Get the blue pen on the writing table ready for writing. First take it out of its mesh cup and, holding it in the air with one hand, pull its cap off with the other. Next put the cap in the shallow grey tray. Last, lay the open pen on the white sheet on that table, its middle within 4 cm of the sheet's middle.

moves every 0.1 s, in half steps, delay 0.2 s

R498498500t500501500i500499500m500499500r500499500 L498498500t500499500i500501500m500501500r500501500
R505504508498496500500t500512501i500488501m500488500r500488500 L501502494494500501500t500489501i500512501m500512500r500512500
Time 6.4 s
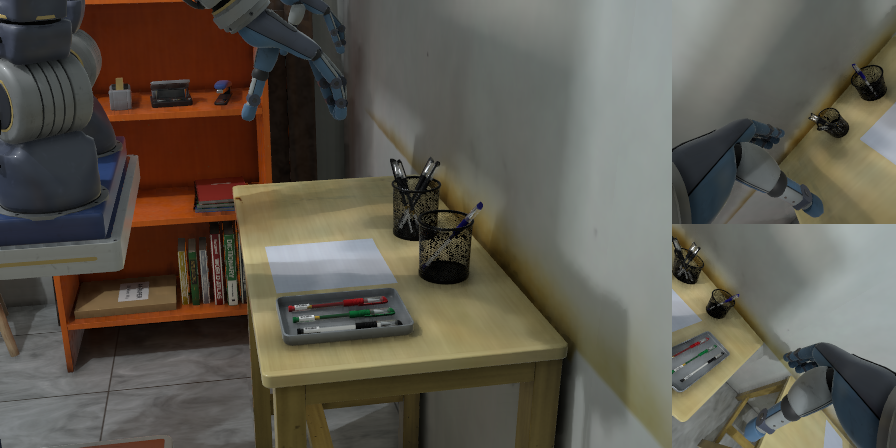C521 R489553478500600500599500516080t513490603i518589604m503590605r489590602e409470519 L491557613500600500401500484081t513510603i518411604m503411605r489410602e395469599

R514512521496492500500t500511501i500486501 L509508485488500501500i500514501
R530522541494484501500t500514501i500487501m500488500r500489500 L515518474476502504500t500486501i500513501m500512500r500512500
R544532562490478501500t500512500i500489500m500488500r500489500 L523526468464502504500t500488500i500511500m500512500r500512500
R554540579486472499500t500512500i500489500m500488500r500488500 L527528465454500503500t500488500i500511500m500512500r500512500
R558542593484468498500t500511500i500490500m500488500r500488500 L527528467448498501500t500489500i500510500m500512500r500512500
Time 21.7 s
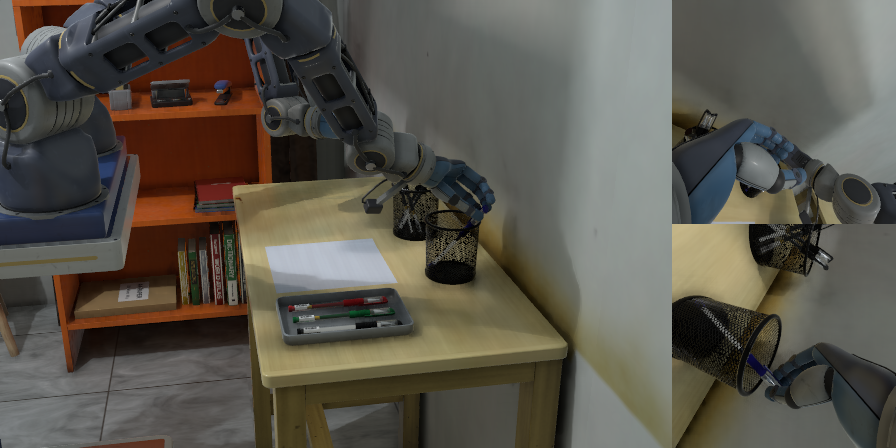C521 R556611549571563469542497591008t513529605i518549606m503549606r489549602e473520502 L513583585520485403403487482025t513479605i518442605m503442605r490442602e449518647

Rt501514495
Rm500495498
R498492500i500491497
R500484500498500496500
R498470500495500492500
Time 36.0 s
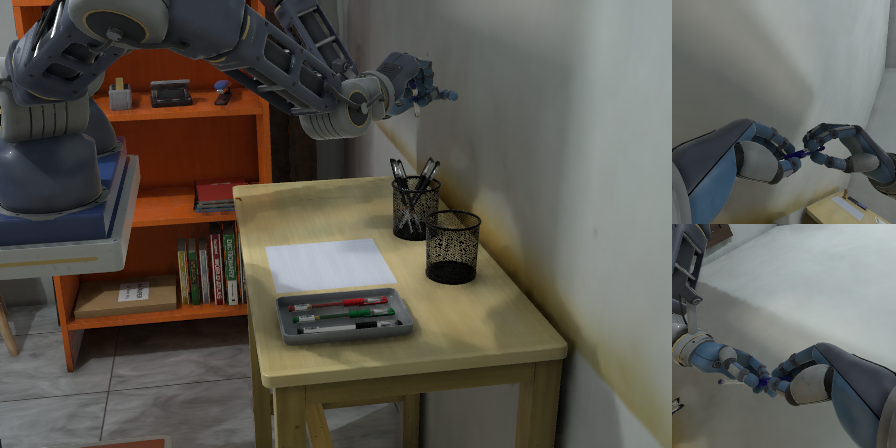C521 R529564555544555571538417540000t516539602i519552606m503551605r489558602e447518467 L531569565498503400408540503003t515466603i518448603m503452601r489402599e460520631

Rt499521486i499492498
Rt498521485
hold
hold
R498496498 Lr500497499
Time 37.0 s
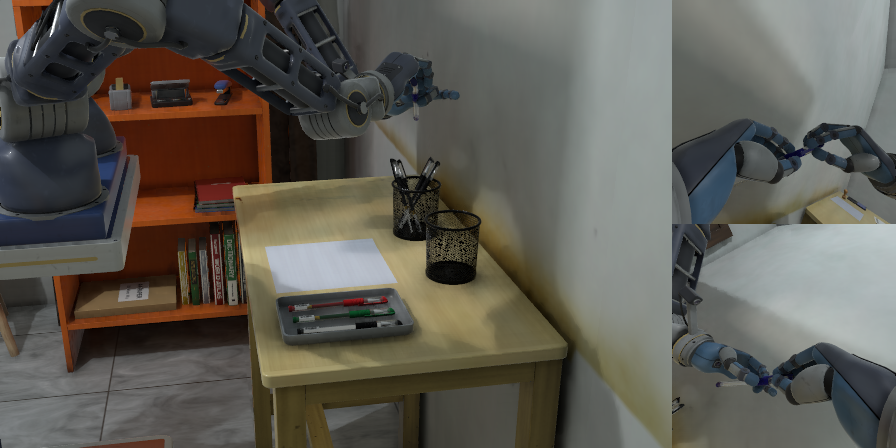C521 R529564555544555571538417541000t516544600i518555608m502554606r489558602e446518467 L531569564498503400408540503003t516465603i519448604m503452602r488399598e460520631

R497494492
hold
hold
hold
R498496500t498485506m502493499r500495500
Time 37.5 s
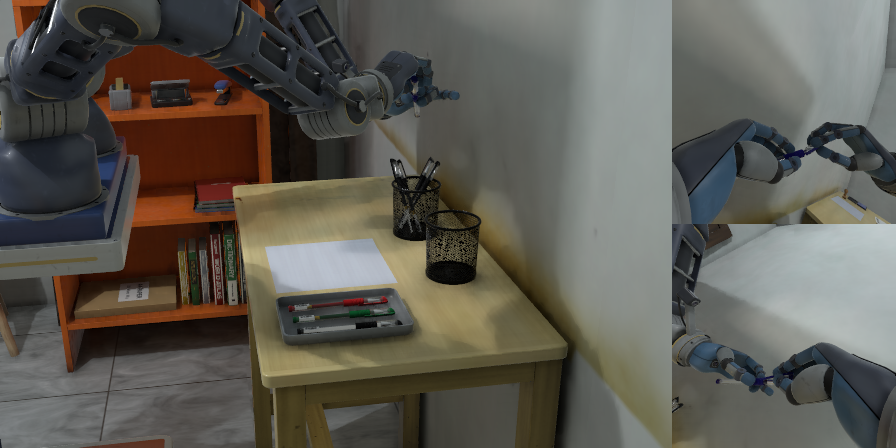C521 R528563553544554571538417540000t515546599i518555608m502555606r489558602e445517467 L531569565498503400408540503003t516465603i519448604m503453601r488399598e460520631

hold
R498496498i499490498m502493499
R498496498t499494502m501493499r500495500
Rt500501500i500497499m500498499r500491500
R498496500t501507498i500496499m500499499r500489500
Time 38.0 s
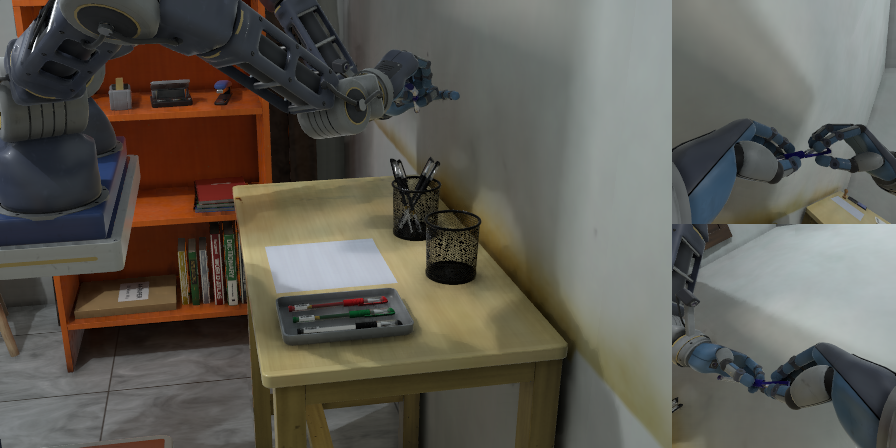C521 R528563553544554571538417540004t513532604i518548606m503550606r489553602e445517467 L531569565498503400408540503002t516465603i518448604m503453601r488399598e460520631

R498496500t501509497
Rt500509497i500497499m500498499r500495500
hold
Rm500496498
R498498498
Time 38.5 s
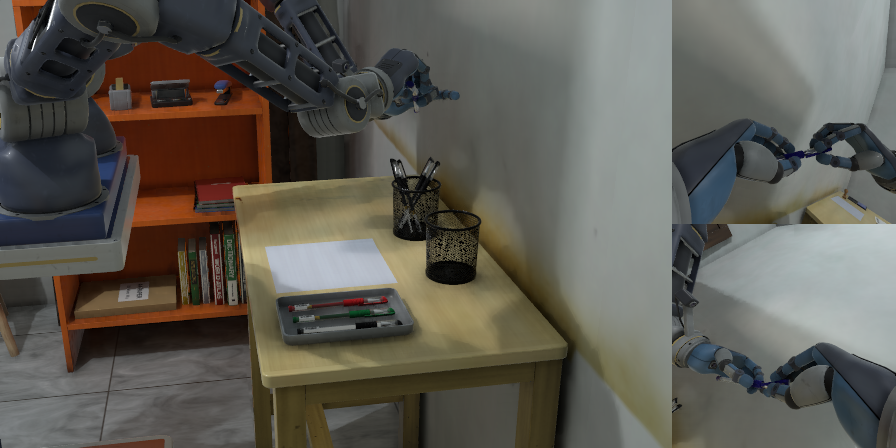C521 R528563553544555571538417540002t513533604i518546606m503549606r489542602e445516467 L531569565498503400408540503002t516465603i518448604m503453601r488399598e460520631

R497496494
R497492488
R496488480
R493486471
R488488459494498497500
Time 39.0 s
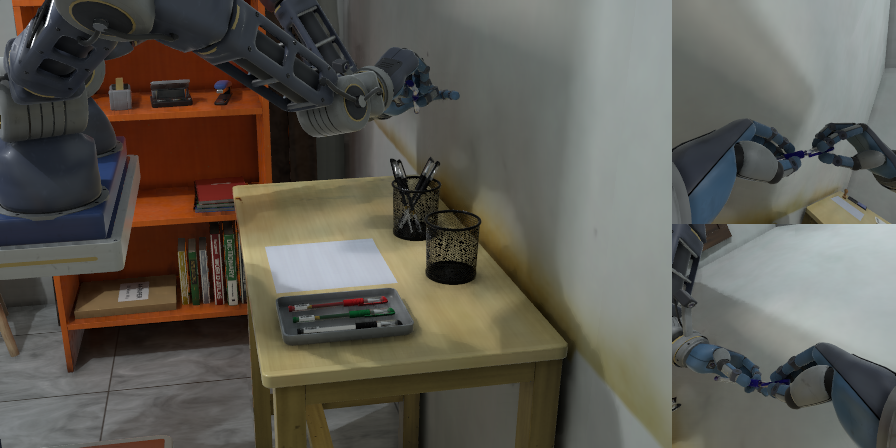C521 R528562552544555571538417540001t513533604i518546606m503549606r489541602e444516467 L531569565498503400408540503002t516465603i518448604m503453601r488399598e460520631

R479496450485494491500 L496500502
R464514439472490485500 L492510505504500502500
R451536433462486480500e457470496 L485522510508500503500
R443556435454484479500e463478496 L469538511512500503500
R440572444451484477500t500508498i499496499 L455552509517500504500
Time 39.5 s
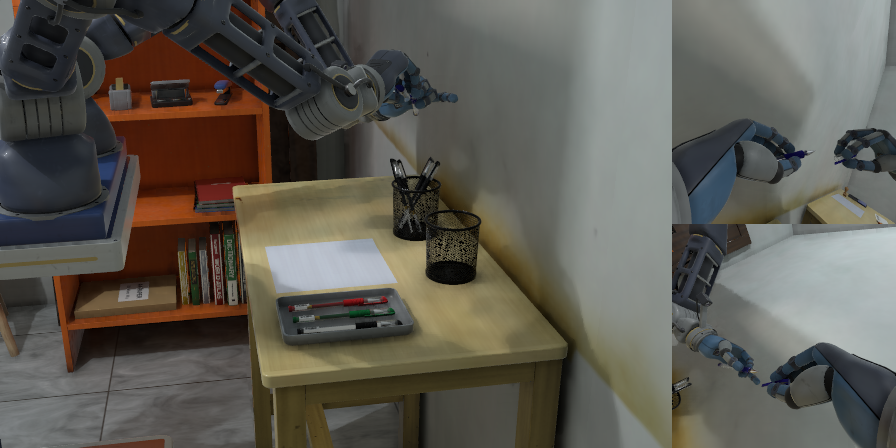C521 R523563538545561565529421554001t513533604i518546606m503549606r489541602e436510466 L530571565498505400408539504002t516465603i518448604m503453601r488399598e459520631

R441584454451484475500t500509497 L446558501521502506500
R446592461451484475500i499495498m501496498 L441560496521502506500
R453598469449484475500 L439560492521500506500
R459602474449484477500i500494498m501495498e502522484 L439560490521500506500
R466608479451484477500 L442562488521500506500
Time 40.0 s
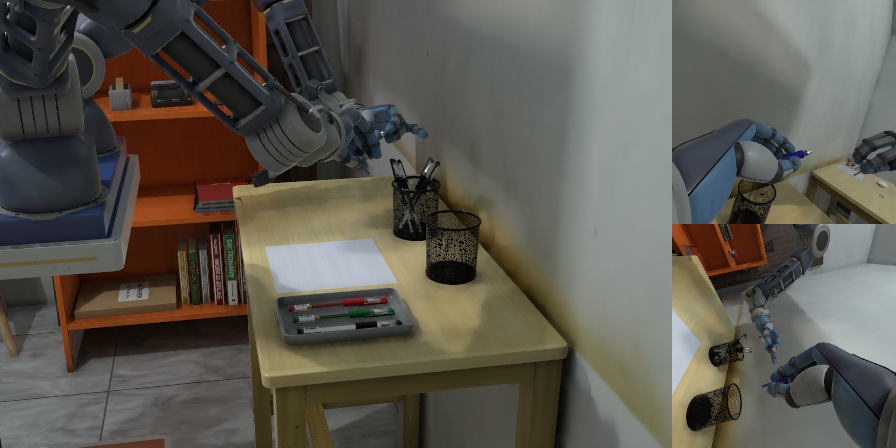C521 R508585524553574541504449586001t513534604i517546606m503549606r489541602e429507464 L517586566497520402406533510002t516465603i518448604m503453601r488399598e458518632

R470610485451484477500 L444566486521500506500
R475614490458486480500 L448568485521500506500
R481614492466490483500e514592458 L452570487523502506500
R487602495479494490500e510600459 L459572488521502506500
R494582497489496495500 L463576490517500504500
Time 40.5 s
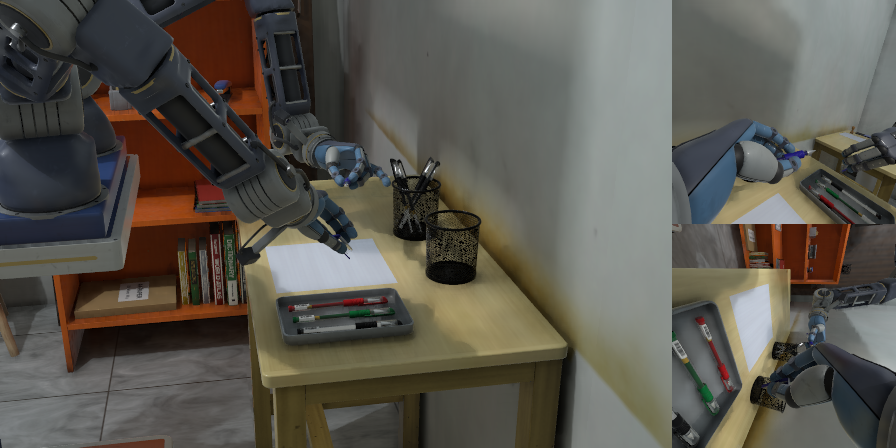C521 R502612519564575520485487598001t513534604i518546606m503550606r489541602e431518457 L504602563496537407405527515002t516465603i518448604m503453601r488399598e460520630

R496556498 L471576493512500503500
R496536500t500506498i500497499m500496499 L479572494508500503500e521558504
R498518500 L488556497504500502500e515550507
R498508500 L494536499502500500500e510536501
R498502500 L496516500e506516497
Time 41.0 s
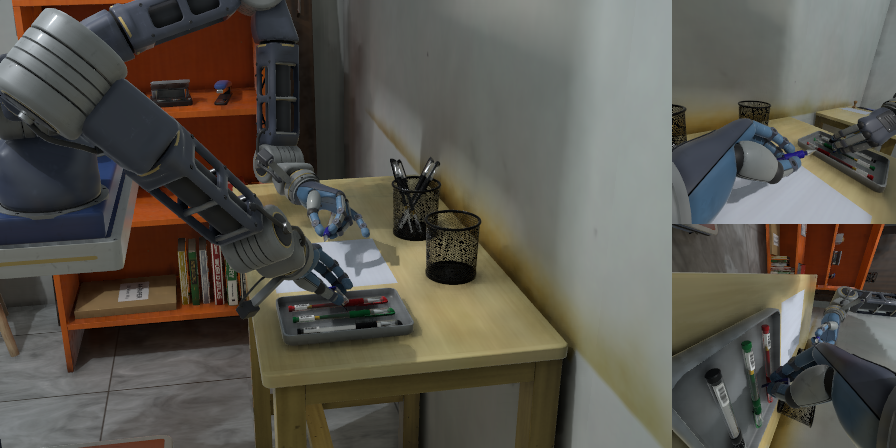C521 R500631518567573515482497598001t513534604i518546606m503550606r489541602e433537450 L496623561494549413404521518002t516465603i518448604m503453601r488399598e465531629

hold
hold
Rt500508497i499496498m500495498
Rt500506498i499497499m500496499
Rt500502500i500499500m500499500
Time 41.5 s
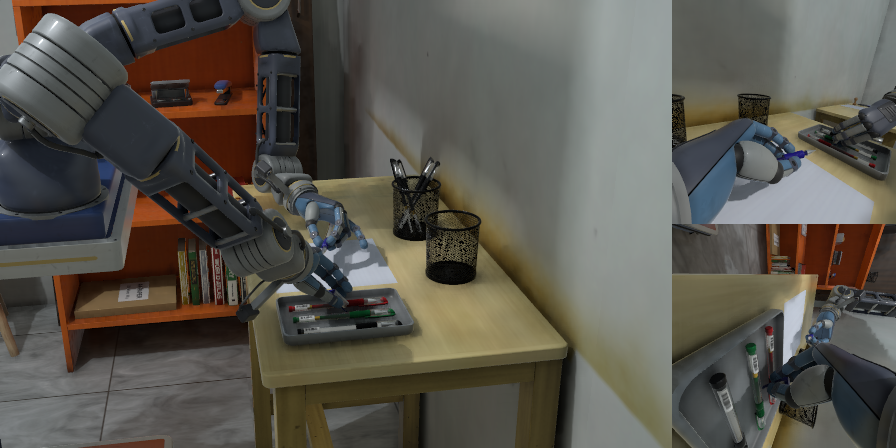C521 R500633518567573514482497598001t513534604i518546606m503550606r489541602e433538450 L495628561494550413404520519002t516465603i518448604m503453601r488399598e467535629

Rt500499500i501501500m500501500r500501500
Rt500496500i501503500m500503500r500504500
Rt500495500i500505500m500505500r500506500
Rt500490500i499510500m501508499r500514501
Rt500493500i499507499m501504499r500510500
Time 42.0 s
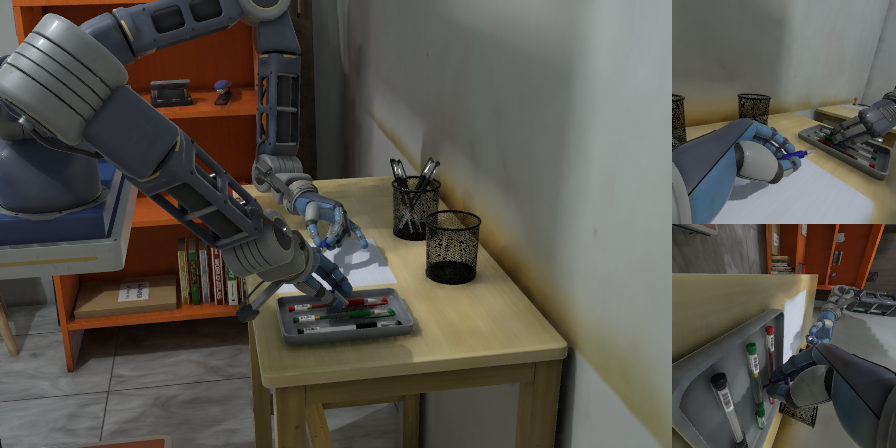C521 R500633518567573514482497598005t513532604i519548606m503552607r489543602e433538450 L495628561494550413404520519002t516465603i518448604m503453601r488399598e467535629

Rm501501499r500508500
hold
hold
hold
Ri500499500m500499499
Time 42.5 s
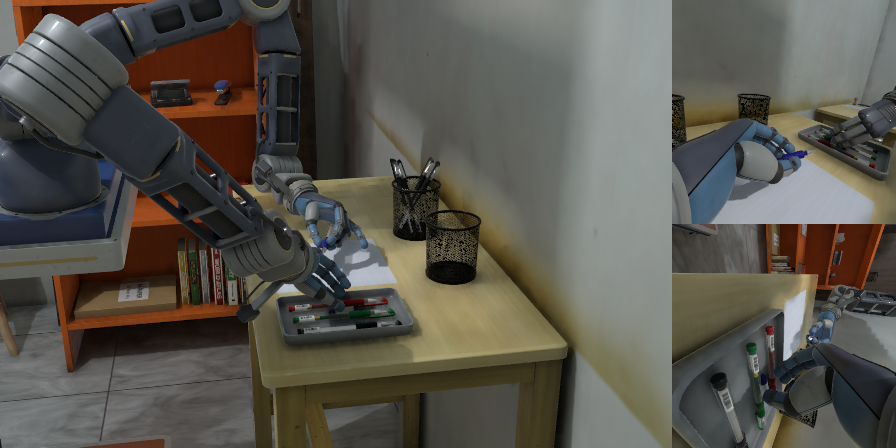C521 R500633518567573514482497598019t513524604i518556605m504556606r489555602e433539450 L495628561494550413404520519002t516465603i518448604m503453601r488399598e467535629

hold
Rm500499500
hold
R498496500 L498500500
R496484498 L498502500
R491466495 L500506500
R486440485 L500514498498500500500
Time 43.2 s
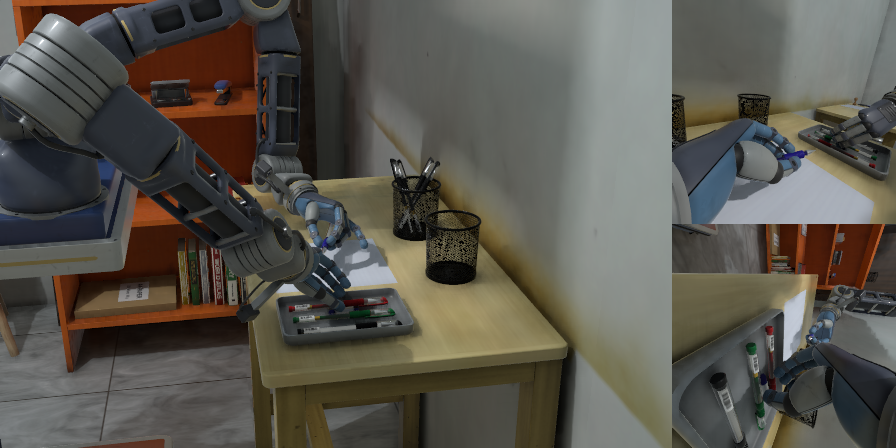C521 R500633518567573514482497598018t513524604i518555605m504555605r489556602e433538450 L495628561494550413404520519002t516465603i518448604m503453601r488399598e467535629

R483420476 L498520498
R482408466e463396532 L498522498498500500500
R486406457 L498520500498500498500
R489412453 L498516500
R491420455 L498512500
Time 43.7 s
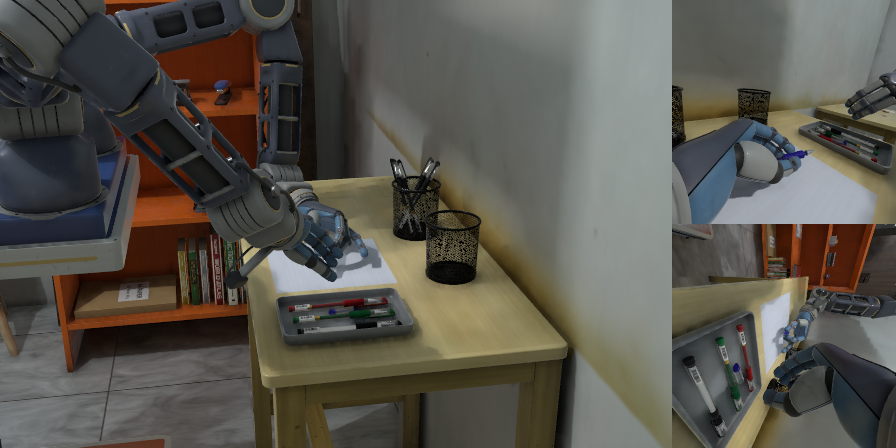C521 R497619514567573514482497598018t513524604i518555605m504555605r489556602e427519455 L495632561494549413404520518002t516465603i518448604m503453601r488399598e468540629

R494438462 L500508500
R495460474 L498504500
R499480486
hold
hold
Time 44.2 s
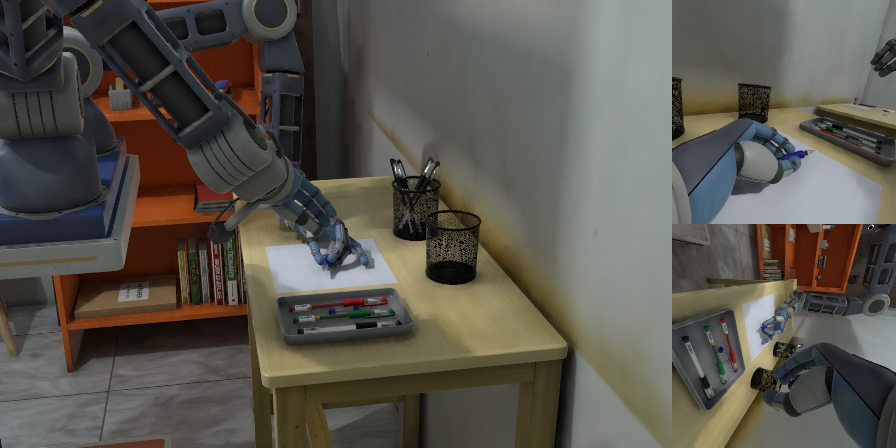C521 R495599503567573514482497598018t513524604i518555605m504555605r489556602e420500465 L495636561494548412404521518002t516465603i518448604m503453601r488399598e469544629

hold
hold
Lt497503499i500495499m500495499
Lt497509499i499495499
Lt498508499m500495499
Lt499511500i499495499m500495500
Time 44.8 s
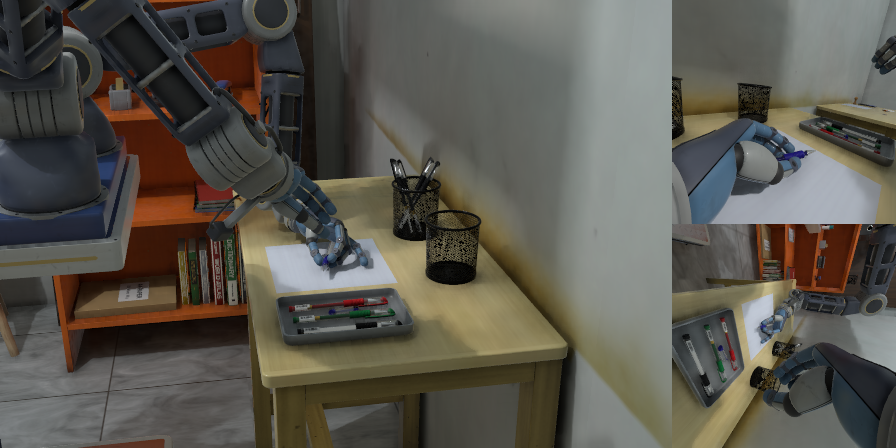C521 R495598502567573514482497598018t513524604i518555605m504555605r489556602e420500466 L495636561494548412404521518004t515465603i518447603m503452601r488399598e469544629

Lt498505501i500494501m500499502
Lt498503502i500497502m501504501
Li500501501
Li500501501m500504501
Li500500501
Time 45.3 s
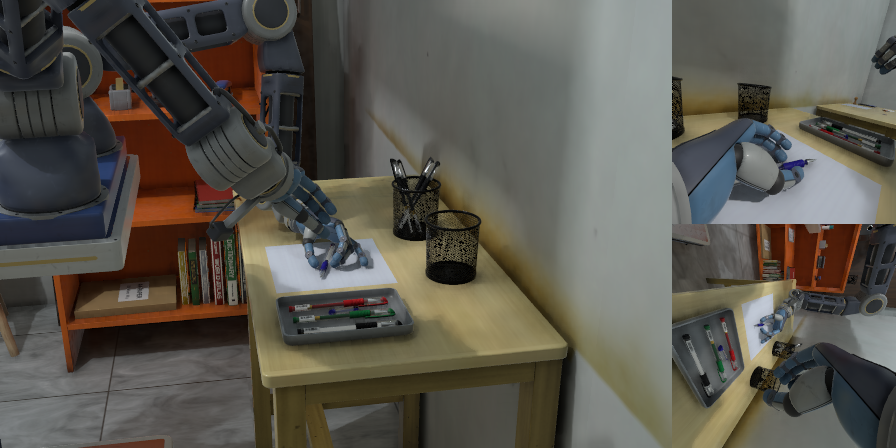C521 R495598502567573514482497598018t513524604i518555605m504555605r489556602e420500466 L495636561494548412404521518021t512477604i518439604m503448602r488399598e469544629

Lm500500502
Lm500499502
hold
L500496500m500499501
L498486502m500499501
L498470504
L497448508
L493432515
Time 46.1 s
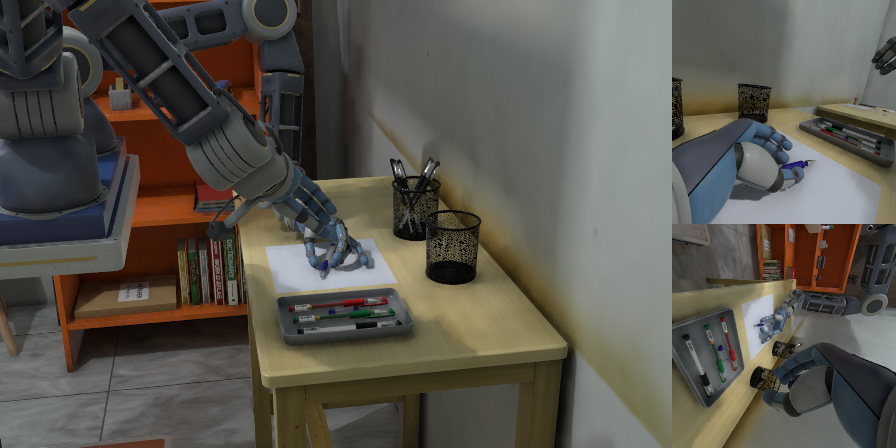C521 R495598502567573514482497598018t513524604i518555605m504555605r489556602e420500466 L495635561494548412404521518020t511476604i518439605m503449605r488399598e469543629

L490422523
L489420531
L486424542
L485428550
L483436552
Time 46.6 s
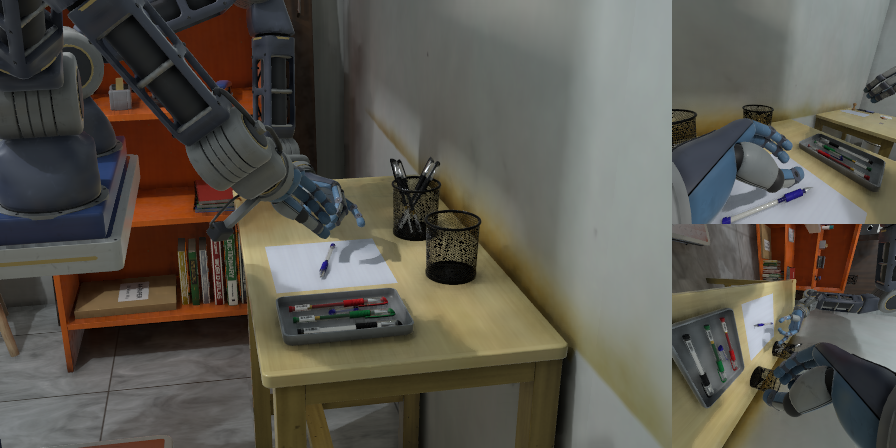C521 R495598502567573514482497598018t513524604i518555605m504555605r489556602e420500466 L494618565494548413404521518020t511476604i518439605m503449605r488399598e462525631

L483444550
L486458542
L491472529
L493486515
hold
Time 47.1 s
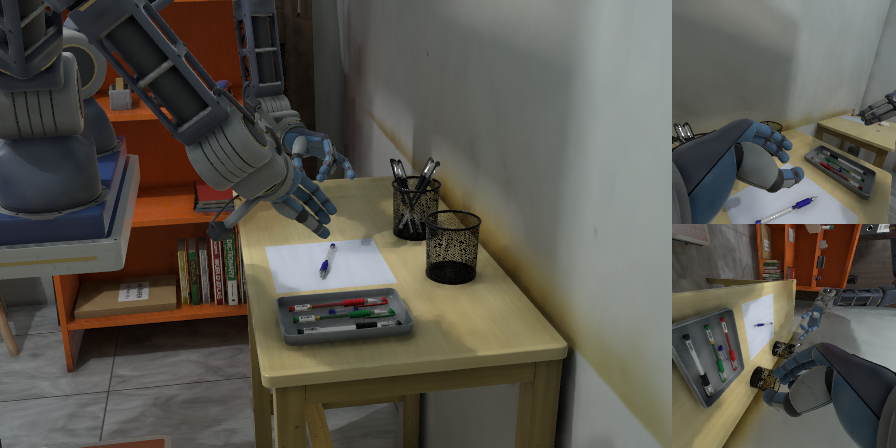C521 R495598502567573514482497598018t513524604i518555605m504555605r489556602e420500466 L490603577494548413404521518020t511476604i518439605m503449605r488399598e451510635

hold
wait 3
L500500498
hold
hold
hold
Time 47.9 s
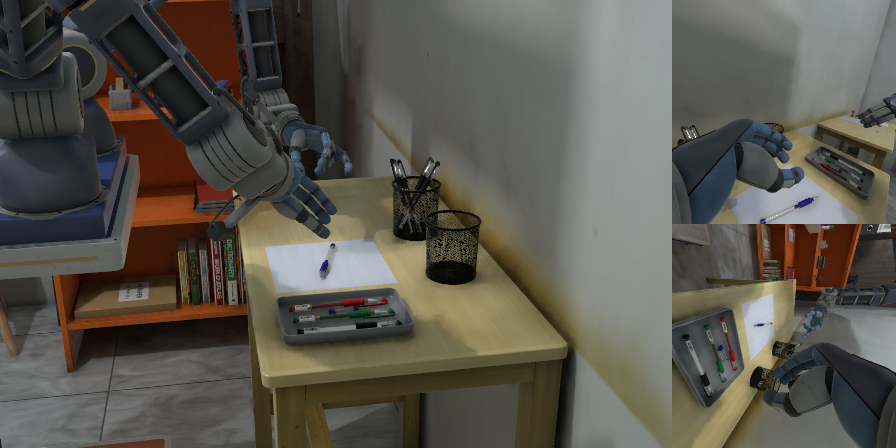C521 R495598502567573514482497598018t513524604i518555605m504555605r489556602e420500466 L490601580494548412404521518020t511476604i518439605m503449605r488399598e450508636

hold
hold
hold
hold
hold
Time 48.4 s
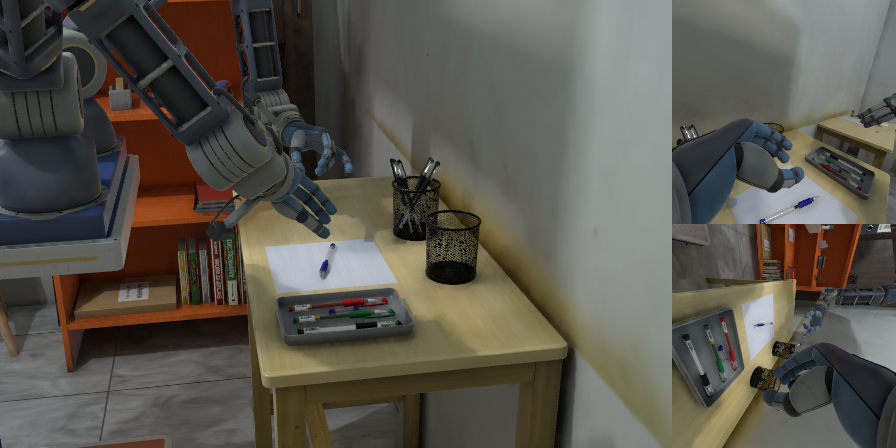C521 R495598502567573514482497598018t513524604i518555605m504555605r489556602e420500466 L490601580494548412404521518020t511476604i518439605m503449605r488399598e450508636

hold
hold
